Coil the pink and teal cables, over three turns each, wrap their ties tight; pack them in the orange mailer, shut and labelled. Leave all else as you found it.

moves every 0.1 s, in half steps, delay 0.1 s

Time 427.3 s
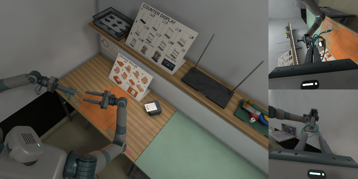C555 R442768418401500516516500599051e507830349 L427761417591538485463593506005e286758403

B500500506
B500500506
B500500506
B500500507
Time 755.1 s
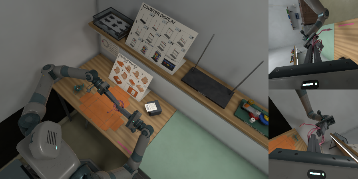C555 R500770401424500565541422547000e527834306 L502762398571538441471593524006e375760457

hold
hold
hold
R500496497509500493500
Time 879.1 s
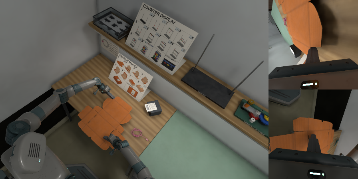C555 R479865380443567547448426543000e554792276 L497864468571563469450577541000e392796430

R534506521513500513500
R509512505
R500512503
R498508501
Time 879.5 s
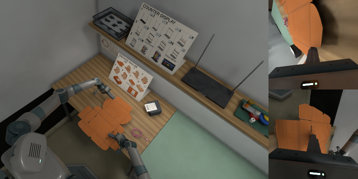C555 R487865385436557552456418536000e550802271 L497864468571563469451577541000e392796430

hold
hold
hold
hold
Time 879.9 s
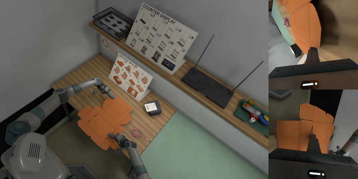C555 R487866385436557552456418536000e550802271 L497864468571563469451577541000e392796430

hold
L496496495
hold
hold
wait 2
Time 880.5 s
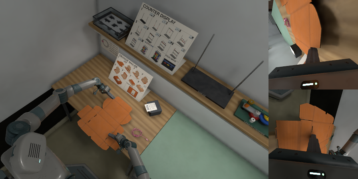C555 R487866385436557552456418536000e550802271 L497863468571563469451577541000e391796431

R499504498
R499508498
hold
hold
hold
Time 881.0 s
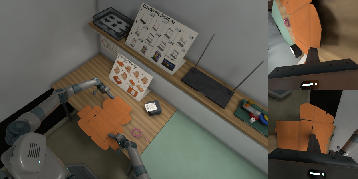C555 R487866385436556552456417536000e549803271 L497863468571563469451577541000e391796431

L493454488493508501500
R499508498 L489408476486516501500
R499510498 L480374465481520502500
L470370455481520502500
L460378445484518502500e448456528
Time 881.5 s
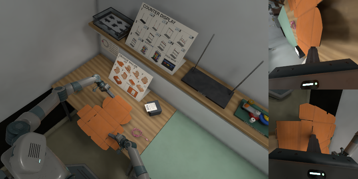C555 R487866385436556552456417535000e549803271 L496852465568561460453579540000e390792433

L449384438486516501500
L440394430
R499514498 L434406422
R500512497 L428420414
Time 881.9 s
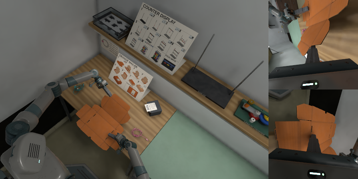C555 R486865385436556553457417535000e549803271 L488832455563559449455581538000e377785438

L423434408496502498500e380484502
R500510497 L421448402e384482497
L419460399
L416478393
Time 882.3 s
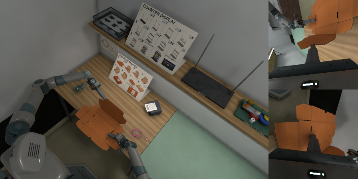C555 R486865385436556553456417535000e549803271 L475820440563558449455581537000e355782439

L415492391
L415506391
R503508498 L416516396
R503510498 L419534399e415490470
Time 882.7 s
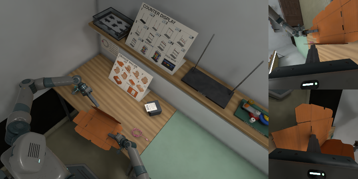C555 R486866385436556552456417535000e549803271 L460818422564558449456582537000e335780436

L424548402
L429564409
L436570418
R502510496 L454554444
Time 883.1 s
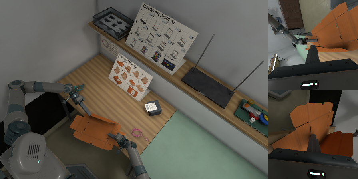C555 R486866385436556552457417535000e549803271 L447825406564557448456582537000e320778430

L480526478
R502512496 L518478526
L552440561
L578424587
